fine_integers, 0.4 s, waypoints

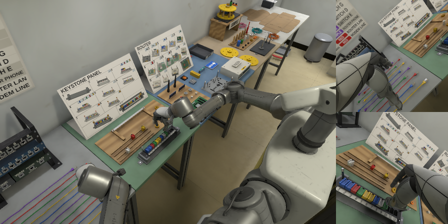R 620 -44 102, 1 1 -100, 100 -2 1, 19, tips 14 25 134, 16 75 135, 7 47 73, -11 44 66. L 562 397 192, 0 0 -100, -98 20 0, 104, tips 9 10 133, 25 -112 135, 6 -113 135, -11 -113 131. Base. Camera 122 562 995, 43 -57 -71, -77 -64 5
62018,-4396,10180,-22428,-21946,-250,1949,1446,2543,13380,1645,7486,13503,731,4738,7284,-1067,4413,6623,56168,39699,19198,19782,-24347,-27,10370,876,1000,13306,2489,-11241,13486,647,-11264,13530,-1138,-11322,13130,0,0,0

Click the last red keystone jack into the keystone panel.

72261,5688,6984,-22190,-22257,48,1815,1460,2729,13385,1597,7503,13561,660,4673,7958,-1067,4345,7033,56259,39752,19109,19777,-24346,-39,10370,877,991,13309,2492,-11246,13485,647,-11257,13531,-1139,-11324,13129,1,2,-3
